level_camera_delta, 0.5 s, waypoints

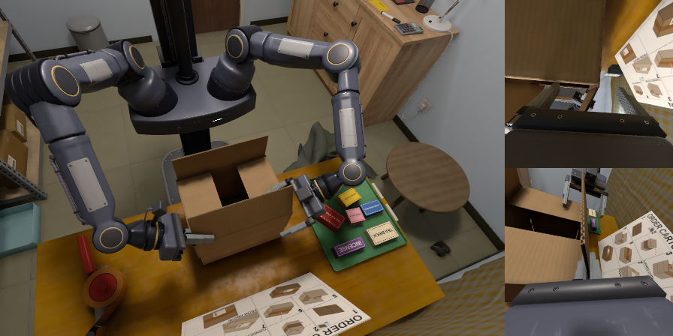R -66 681 209, 88 46 13, 33 -38 -86, 3. L 113 688 282, -82 49 -30, 35 1 -94, 110. Base. Camera 918, 6 85 52, 100 -7 0

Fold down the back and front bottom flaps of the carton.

R498505503460501485497 L559460528500500497500 B500500500
